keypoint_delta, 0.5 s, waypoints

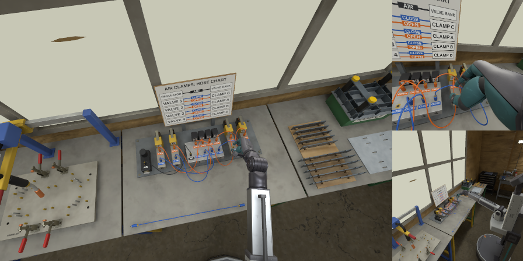R 183 958 411, -44 87 23, 36 -6 93, 6, tips 15 30 122, 15 65 123, 6 37 87, -8 31 78, -19 32 71. Base. Camera 1165, -2 88 47, 100 2 0

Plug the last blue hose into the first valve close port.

R355507393481491476474493479i500499500m500501500r500500499l500500501 B500500500
